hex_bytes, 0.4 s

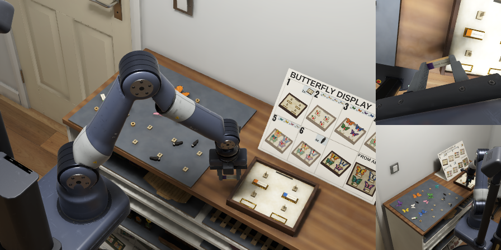R 172 1356 1087, 13 98 12, 99 -12 -5, 43. Base. Camera 1443, 2 72 69, 100 -3 0

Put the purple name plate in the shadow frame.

58ABD382D7C084CBAEA90800800800
